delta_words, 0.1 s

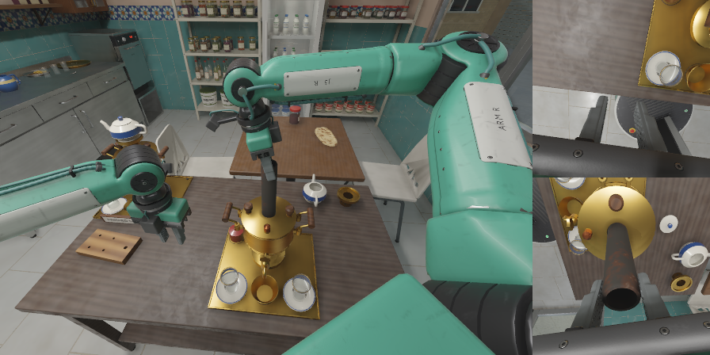R 9 322 412, 24 97 2, -7 0 100, 40. L -225 444 299, -1 100 0, 99 1 -13, 33. Base. Head -27 40. Camera 1434, 0 65 76, 100 0 0

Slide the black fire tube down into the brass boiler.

R left 1 down 2 tipaway 0 close 13 L right 0 B500500500
